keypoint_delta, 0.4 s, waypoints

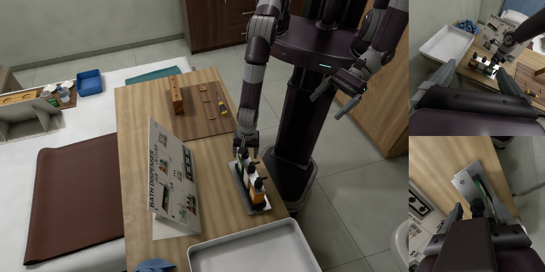R 106 908 665, 1 100 0, 99 -1 -11, 71. L 352 638 647, -72 55 -43, -52 0 86, 94. Base. Camera 1062, -5 76 65, 100 7 0

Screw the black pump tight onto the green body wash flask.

R499500500497500473504499526 L500500500 B500500500
